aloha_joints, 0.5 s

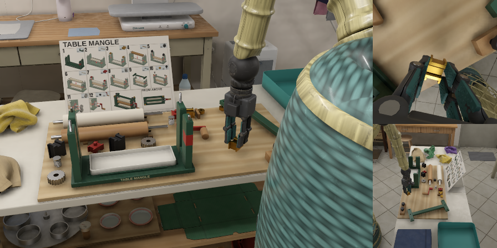R joints 148 21 -27 132 -10 -11 70, 464 -477 99, 0 0 -100, -100 7 0, 30. Torso joints 658. Base. Camera 65 462 706, 46 -74 -49, -84 -54 2
[2.584, 0.367, -0.464, 2.303, -0.172, -0.188, 1.224, 0.27, 0.658, 0.000, 0.000, 0.000]

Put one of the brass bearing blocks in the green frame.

[2.735, 0.311, -0.329, 2.239, -0.333, -0.438, 1.094, 0.18, 0.659, 0.000, 0.000, 0.000]
